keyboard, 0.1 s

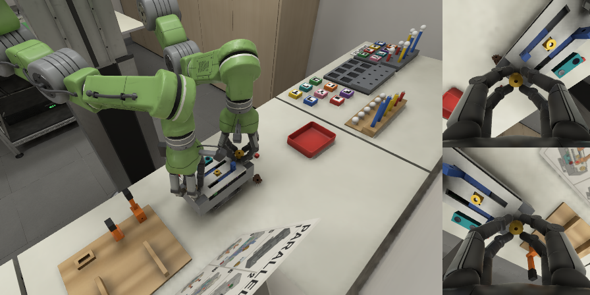R -98 480 367, 0 100 0, -19 0 -98, 10, tips 19 -12 146, 18 13 146, -18 13 146, -18 -13 146. L 22 480 474, 0 100 0, -99 0 13, 10, tips 18 14 147, 18 -13 147, -18 -12 147, -18 13 147. Base. Camera 582, -4 69 72, 100 6 0

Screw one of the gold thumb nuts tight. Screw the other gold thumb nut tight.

R> x8 thumb 0 3 0 index 0 -2 0 middle 0 -2 0 ring 0 3 0 L> x9 thumb 0 -2 0 index 0 2 0 middle 0 2 0 ring 0 -2 0
